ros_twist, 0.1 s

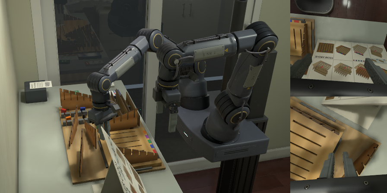R 550 109 159, -6 10 -99, 85 53 0, 17. L 388 332 346, 0 0 -100, 0 100 0, 110. Base. Camera 780 1313 987, -27 -84 -47, -96 29 4

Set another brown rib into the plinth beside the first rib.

right_twist: {linear: {x: 0.165, y: -0.056, z: 0.002}, angular: {x: 0.16, y: 0.00, z: -1.37}}
right_gripper: {position: 0.017}
left_twist: {linear: {x: 0.000, y: 0.000, z: 0.000}, angular: {x: 0.00, y: 0.00, z: 0.00}}
left_gripper: {position: 0.110}
cmd_vel: {linear: {x: 0.000, y: 0.000}, angular: {z: 0.00}}
